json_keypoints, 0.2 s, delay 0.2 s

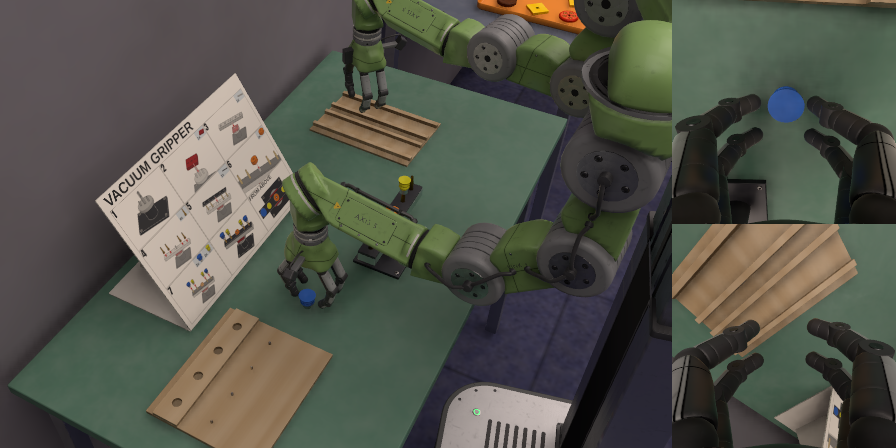R 526 -409 130, 0 0 -100, -61 79 0, 43, tips 18 -30 146, 18 29 146, -18 30 146, -18 -29 146. L 506 73 29, 0 0 -100, 98 -22 0, 42, tips 18 28 147, 18 -29 147, -18 -29 147, -18 29 147. Base. Camera 227 949 1130, 18 -68 -71, -97 -26 0
{"right": {"points": [526.2, -409.4, 249.5, 545.6, -434.4, 129.6, 507.0, -384.6, 129.5], "thumb": [18.4, -29.6, 146.3], "index": [18.4, 29.4, 146.0], "middle": [-18.4, 29.8, 146.3], "ring": [-18.4, -29.4, 146.2]}, "left": {"points": [506.7, 73.0, 149.3, 536.5, 66.3, 29.2, 476.1, 79.6, 29.4], "thumb": [18.3, 28.5, 146.6], "index": [18.4, -29.4, 147.0], "middle": [-18.4, -29.1, 147.0], "ring": [-18.4, 29.3, 147.0]}, "base": [0.0, 0.0, 0.000]}

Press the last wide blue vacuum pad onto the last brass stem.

{"right": {"points": [526.5, -409.4, 249.4, 545.8, -434.3, 129.4, 507.4, -384.8, 129.4], "thumb": [18.4, -29.7, 146.3], "index": [18.4, 29.5, 146.0], "middle": [-18.4, 29.4, 146.2], "ring": [-18.4, -28.9, 146.1]}, "left": {"points": [507.2, 72.9, 148.1, 529.2, 68.5, 28.2, 486.2, 78.0, 28.0], "thumb": [18.3, 19.7, 146.6], "index": [18.4, -19.2, 147.0], "middle": [-18.4, -18.9, 147.0], "ring": [-18.4, 19.1, 147.0]}, "base": [0.0, -0.1, 0.000]}
